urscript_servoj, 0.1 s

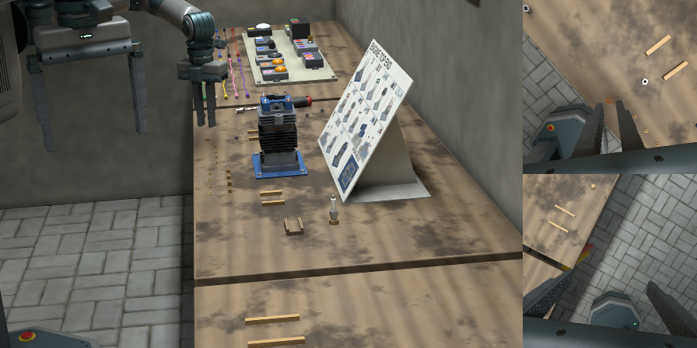R joints 116 35 -107 52 -72 102 -125, 732 -403 348, 0 0 -100, -64 -77 0, 128. L joints 77 92 -88 125 -96 81 -56, 386 511 53, 0 0 -100, 100 0 0, 22. Torso joints 657. Base. Camera 1492 -1370 734, -42 83 -36, 90 43 -6
servoj([2.0296, 0.6149, -1.8616, 0.9007, -1.2632, 1.7840, -2.1774]) # right
rq_move(0) # right
servoj([1.3498, 1.6020, -1.5377, 2.1846, -1.6746, 1.4103, -0.9826]) # left
rq_move(212) # left
set_torso([0.657])
set_base([0.000, 0.000, 0.0000])

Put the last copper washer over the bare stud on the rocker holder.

servoj([2.0302, 0.6159, -1.8616, 0.9025, -1.2633, 1.7838, -2.1764]) # right
servoj([1.3266, 1.6002, -1.5543, 2.1804, -1.6974, 1.3768, -0.9808]) # left
set_base([0.000, 0.000, -0.0003])
